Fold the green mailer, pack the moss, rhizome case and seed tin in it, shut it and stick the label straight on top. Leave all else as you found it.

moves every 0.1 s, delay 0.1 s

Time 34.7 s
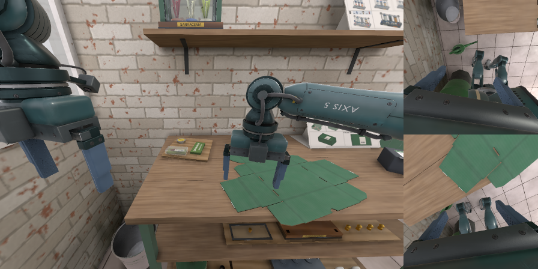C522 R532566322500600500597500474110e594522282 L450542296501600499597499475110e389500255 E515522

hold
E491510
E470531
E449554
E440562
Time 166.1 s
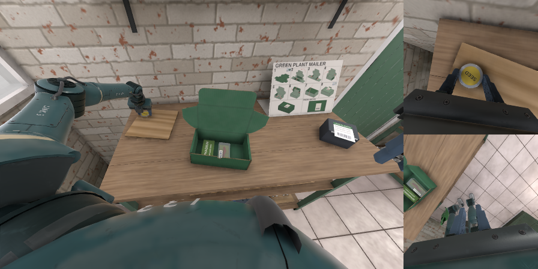C547 R588560285500600500584500446024e629519223 L415633414487592537599511507054e412552325 E523547

L501468494
L501457484
L503456473
L512463463497500499500
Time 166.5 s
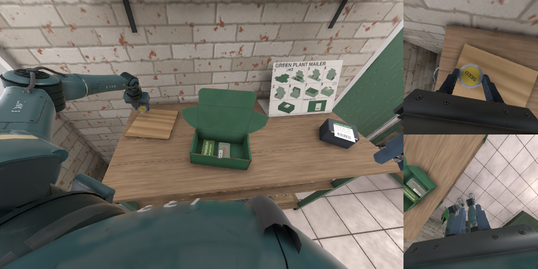C547 R588560285500600500584500446024e629519223 L416619409487592537599511507054e406545322 E523547

L523473455493501499500e477485479
L532485451490502499500e485489485
L537493449488502498500
L539498449488502497500
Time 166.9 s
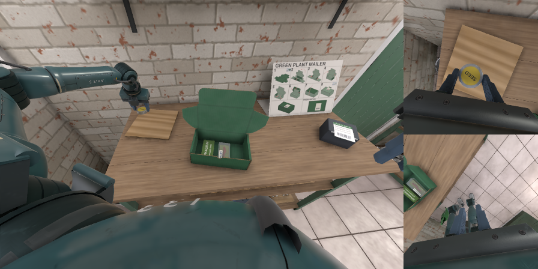C547 R588560285500600500584500446024e629519224 L426609390489595528599511504054e395539313 E523547

L540498449490502497500
L541499449492502498500
L542499451493502498500
L544500454495502497500e504496504
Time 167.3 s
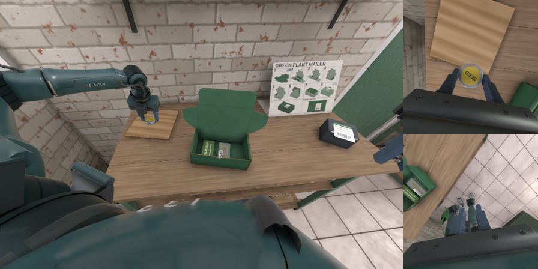C547 R588560285500600500584500446024e629519224 L443608369493598516600508499054e393538310 E523547

L548500457498503497500e511494510
L552500463501504497500e516494515
L554500469504504497500e523495520
L557500475506504497500e532493525
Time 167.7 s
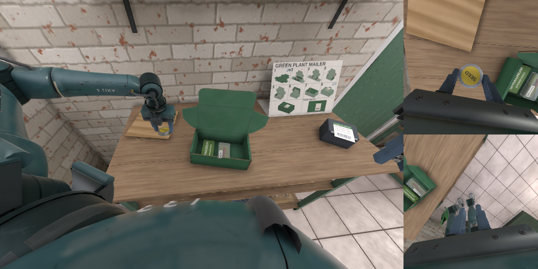C547 R588560285500600500584500446024e629519224 L463607352497599515600504495054e396536314 E523547

L559499479507504497500
L560499484508504497500
L560499488509504497500
L556499490509504497500
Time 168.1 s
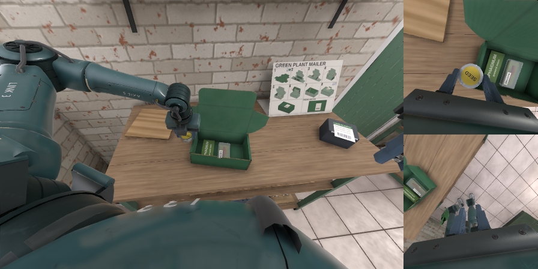C547 R588560285500600500584500446024e629519223 L488607343501596527599502489054e413533325 E523547

L549498493508503497500e546497516
L534498496505502498500e534495509
L519499498503501499500e518498505
L508500499502501499500e507501502
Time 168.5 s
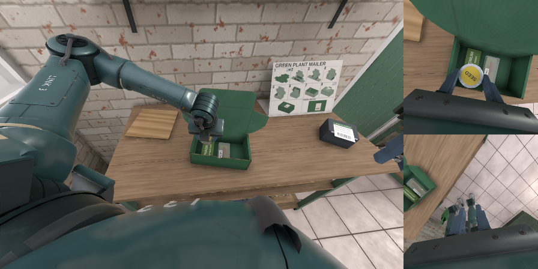C547 R588560285500600500584500446024e629519224 L506606341505593536599500486054e432532333 E523547

L503500500
hold
hold
hold
L500514513
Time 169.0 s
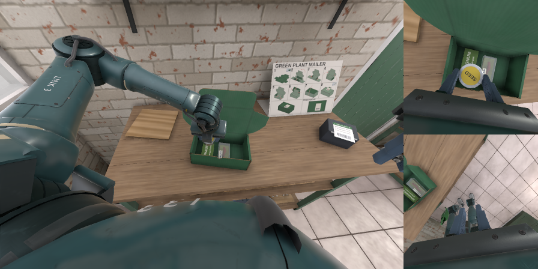C547 R588560285500600500584500446024e629519223 L508607341506593537599500485054e434533333 E523547

L501529524
L501537520
L500536508
L500531500
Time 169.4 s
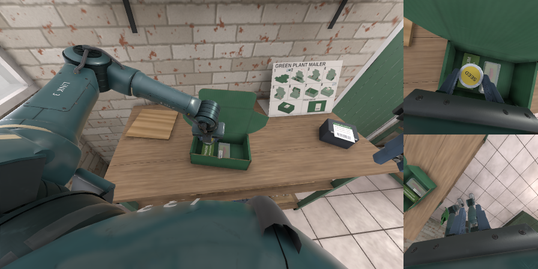C547 R588560285500600500584500446024e629519223 L508617347505593537599500485054e435538334 E523547

L500527499
L500522500
L500518500
L500510500
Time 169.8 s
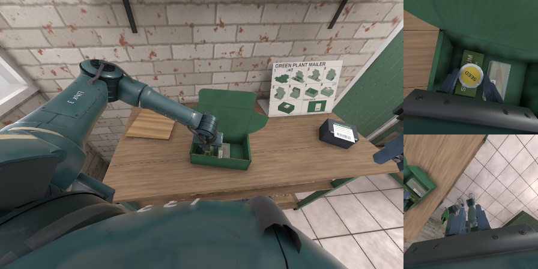C547 R588560285500600500584500446024e629519223 L508629348506593537599500485054e437545334 E523547

L500503500
hold
hold
L500500500500500500512
hold
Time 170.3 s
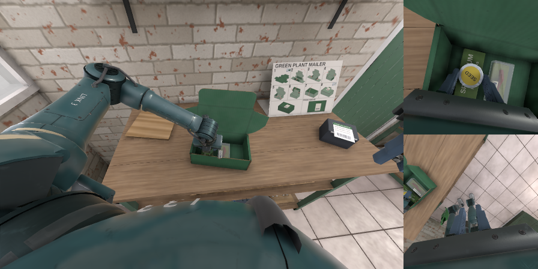C547 R588560285500600500584500446024e629519223 L508631348506593537599500485054e438547335 E523547

hold
L500500500
L500489500
L500470499
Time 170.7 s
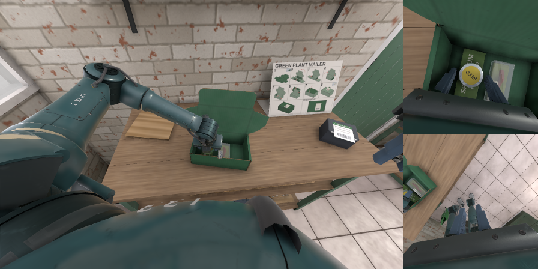C547 R588560285500600500584500446024e629519223 L508631348506593537599500485066e438547335 E523547

R498500503 L500454497e493473498
R496500507 L499446493e491467496
R494500511501501500496 L498443490500500500495
R493499513 L498443488
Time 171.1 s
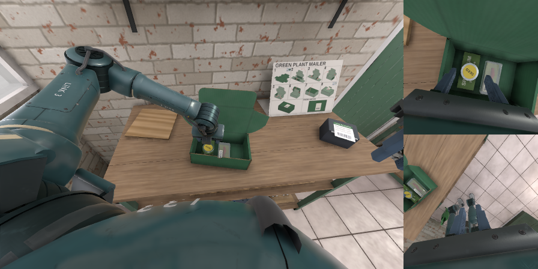C547 R588560286500600500584500446024e628519225 L508617347506593537599500485066e435536334 E523547

R492499513501501499497 L498443486499499500497
R493500513501501499500 L498443486
R493500512502501500500 L498444486500500501496
R493500512 L498444486e496471491
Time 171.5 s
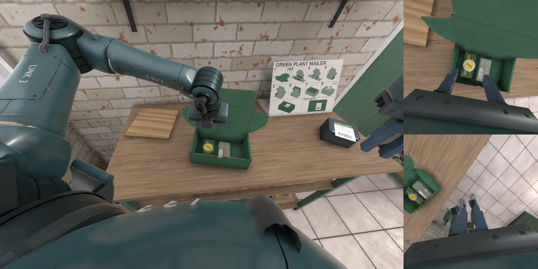C547 R584559292501600501584500445017e627516231 L507588340506593537599499486058e430523330 E523547

R493500513501501500496 L501445489500499500495e500470490
R493500513501501499500 L506447494499497500500e505474492
R493500513 L511458500497490499492e513481495
R493500513501500500500 L514473505495480497500
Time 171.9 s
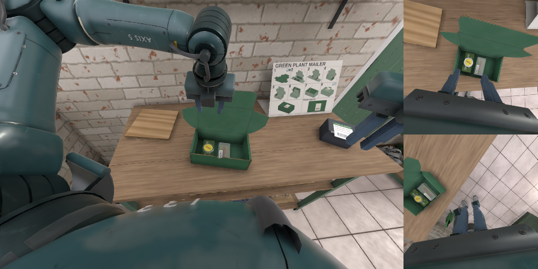C547 R582560296501600503583501444013e625515236 L507569336505593537599500486049e430513327 E523547

R493500512502501500496 L516486510493472495492
R493499512 L518493514492470495500
R493499513 L520496516492469495492
R493500513501501500500 L522497517493469495500
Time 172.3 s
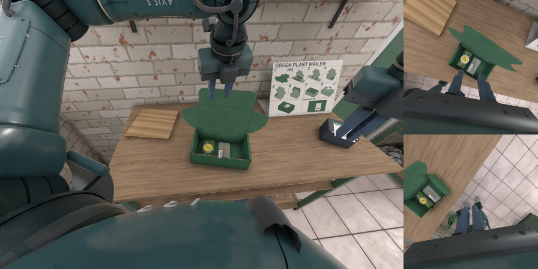C547 R578559302502600505582501443008e623514241 L514557339499596528597495523033e440509327 E523547

R493500513 L523496517493470495491
R493500512501501499500 L523496517493470495500e529499500
R493500513502501499503 L523497517493470495493e529500499
R493500512502501500503 L524497517493470495500e529502498
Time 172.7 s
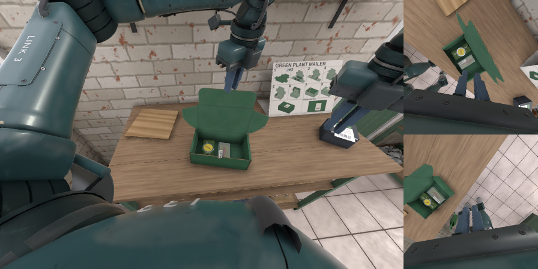C547 R575559308502600506582502442008e620513246 L524556346495599515577494564016e452509327 E523547

R494500512501500500490 L523497516493471495492
R494499511501500500500 L521496515494474495500
R495499508 L516497512496480496500
R496500505 L510498507497488498500
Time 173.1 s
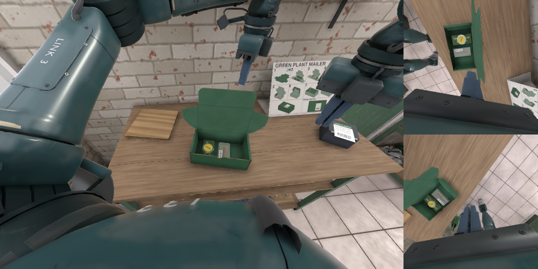C547 R572559313503600508581502442000e617512250 L533554353498600503543498590000e464510327 E523547

L505499503499494499500
R500500501 L502500502500497499500
hold
hold
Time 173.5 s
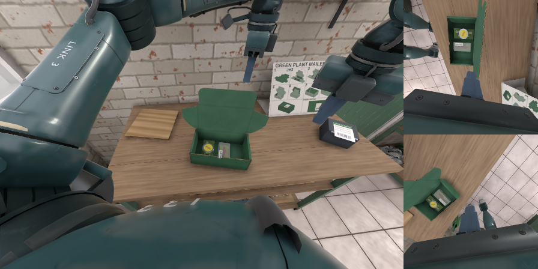C547 R571559314503600508581503441000e616512251 L536554355500600500531500595000e468511326 E523547

hold
R500500500 B500499501
B503495511
B507488529
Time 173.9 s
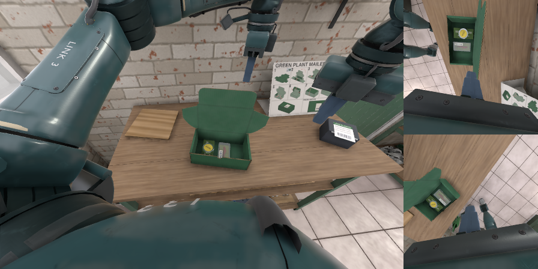C547 R572559314503600508581503441000e616512251 L536554355500600500531500595000e468511326 E523547

L501500501 B511481545
B512478551
B511480546
B508487532
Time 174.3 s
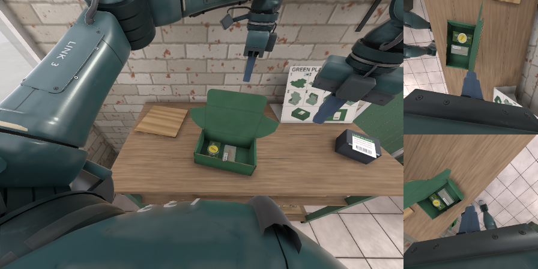C547 R571559314502600508581503441000e615512249 L536554355500600500531500595000e468511327 E523547

hold
hold
hold
hold
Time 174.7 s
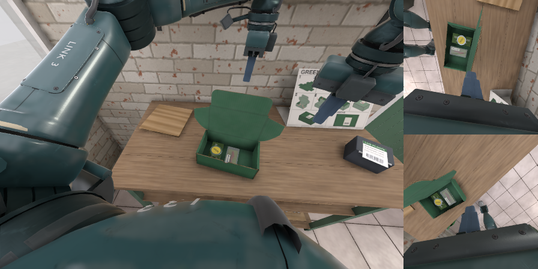C547 R571559314503600508581503441000e616512251 L536554355500600500531500595000e468511326 E523547

hold
hold
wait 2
E489501
E467503
